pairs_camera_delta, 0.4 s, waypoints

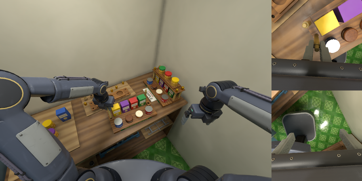R 292 155 533, 0 69 72, 100 1 -1, 110. L -175 112 688, 3 58 81, 98 14 -13, 14. Base. Head 1 46. Camera 726, 0 -69 -73

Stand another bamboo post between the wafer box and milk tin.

R: position x=+0 y=+0 z=+0 | L: position x=+2 y=+7 z=+6 grip=-14 | base forward=+0 left=+0 turn_left=+0.0
